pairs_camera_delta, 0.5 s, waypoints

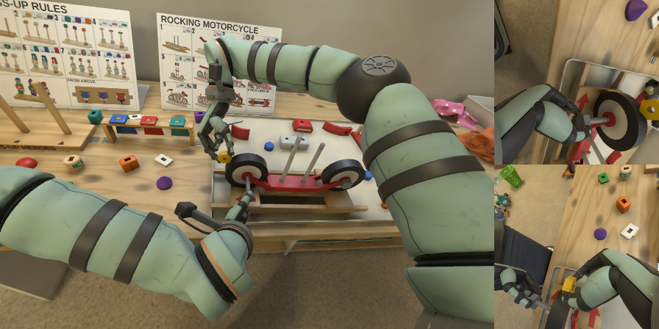R -51 -21 451, 46 89 -4, -80 43 42, 12, tips 12 21 104, 12 55 105, 5 37 53. L 2 72 430, 39 -64 66, 18 -65 -73, 9, tips 14 -24 104, 13 -55 105, 6 -38 53. Base. Head -25 31. Camera 455, 13 -67 -73

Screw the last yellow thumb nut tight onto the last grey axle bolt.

R: position x=+0 y=+0 z=+0 grip=-12 thumb thumb_x=+1 thumb_y=+14 thumb_z=-4 index index_x=+2 index_y=-14 index_z=-4 middle middle_x=+0 middle_y=+0 middle_z=+0 | L: position x=-1 y=-3 z=+3 grip=-9 thumb thumb_x=+1 thumb_y=-13 thumb_z=-4 index index_x=+2 index_y=+12 index_z=-4 middle middle_x=+0 middle_y=+0 middle_z=+0 | base forward=+0 left=+0 turn_left=+0.0 | head pan=+0.1 tilt=+0.0
